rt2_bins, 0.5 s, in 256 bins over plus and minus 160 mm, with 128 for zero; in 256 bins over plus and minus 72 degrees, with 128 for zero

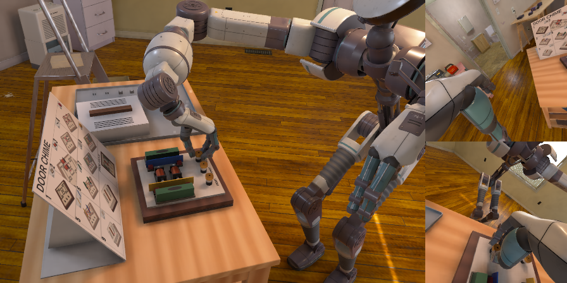R 626 -237 64, 0 -1 -100, -83 56 0, 13, tips 21 41 153, 34 73 154, 8 75 154. L 617 291 294, 0 0 -100, -100 -9 0, 119, tips 22 14 152, 30 -130 154, 6 -130 154. Base. Camera 1180 470 732, -54 -62 -57, -78 63 5

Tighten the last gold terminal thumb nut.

0 127 128 126 129 128 93 255 129 132 126 128 125 127 128 126 127 128 128 128 128 128 128 0 128 128 128 128 128 128 128 128 128 128 128 128
